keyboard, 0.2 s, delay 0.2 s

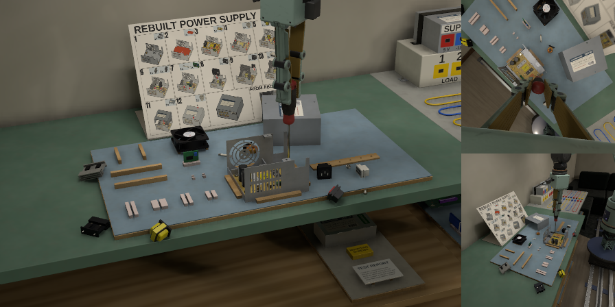R 106 602 1455, -2 100 1, 54 0 84, 30. Base. Camera 816, -2 46 89, 100 3 0

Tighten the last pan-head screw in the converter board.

> a1 f1 s1 q17 x9
